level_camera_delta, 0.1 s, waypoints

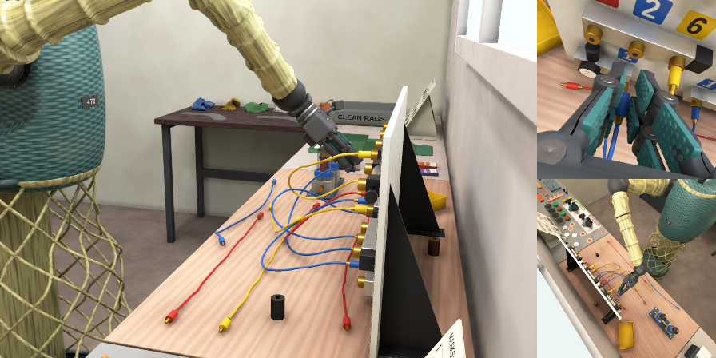R 212 329 1350, 69 71 -15, -22 1 -98, 13. Camera 527, 0 27 96, 100 0 0

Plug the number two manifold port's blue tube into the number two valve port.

R530511491500506500487
